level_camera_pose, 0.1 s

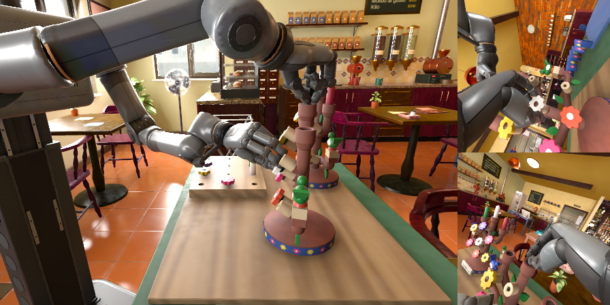R 151 52 490, 32 83 45, 84 -47 27, 0, tips 15 40 123, 24 51 125, 6 52 123, -13 42 61. L 98 193 508, 82 51 -27, -13 61 78, 30, tips 16 -22 124, 26 -70 125, 6 -66 124, -14 -43 56. Base. Camera 369, -1 31 95, 100 2 0
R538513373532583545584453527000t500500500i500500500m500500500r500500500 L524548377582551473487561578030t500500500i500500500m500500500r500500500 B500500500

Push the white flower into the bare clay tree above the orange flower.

R539519372529584545585456527000t501502499i500498500m500497501r500500499 L525549377582551474487561578015t504466488i499518495m500515494
